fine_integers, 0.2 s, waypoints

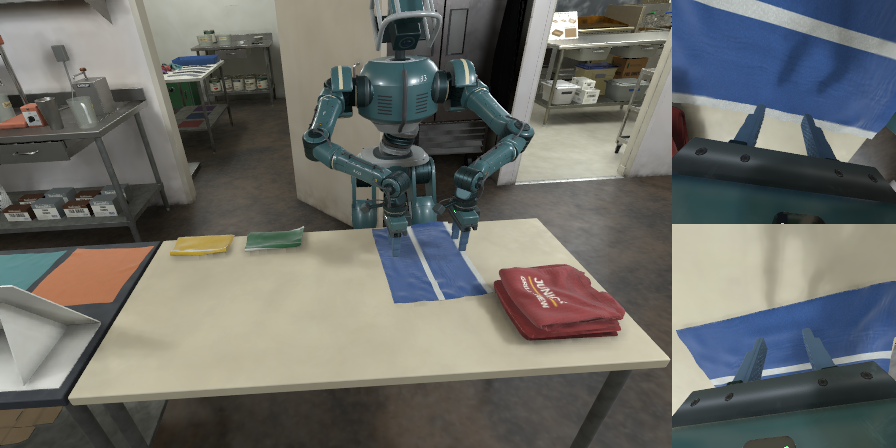R 546 -90 854, 1 0 -100, -100 -7 -1, 51. L 534 111 853, -1 0 -100, -100 -6 1, 51. Base. Camera 1465 -256 1524, -85 0 -53, 3 100 -5
54628,-8959,85363,-22933,21441,-120,5077,53382,11143,85286,22803,-21561,-137,5106,0,0,0

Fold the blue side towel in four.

54639,-8962,81765,-22847,21496,32,5077,53324,11076,81668,22725,-21591,-168,5106,-1,12,0
